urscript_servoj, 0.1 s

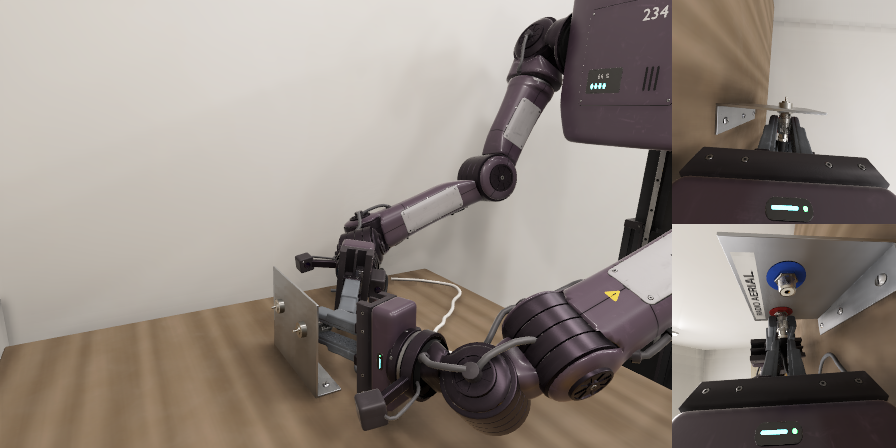R joints 27 -7 9 48 -60 -7 66, 641 40 876, 52 85 -12, 1 -14 -99, 9. L joints 50 21 -72 37 -9 53 134, 678 53 875, 40 -91 -6, 1 -7 100, 17. Torso joints 760. Camera 861 511 1133, -38 -89 -25, -92 39 2
servoj([0.4633, -0.1167, 0.1561, 0.8298, -1.0446, -0.1286, 1.1438]) # right
rq_move(234) # right
servoj([0.8659, 0.3690, -1.2643, 0.6477, -0.1500, 0.9203, 2.3472]) # left
rq_move(215) # left
set_torso([0.760])

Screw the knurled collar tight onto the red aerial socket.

servoj([0.4658, -0.1158, 0.1563, 0.8248, -1.0428, -0.1257, 1.1416]) # right
rq_move(255) # right
servoj([0.9104, 0.4407, -1.3230, 0.7834, -0.2047, 0.7661, 2.3279]) # left
rq_move(229) # left
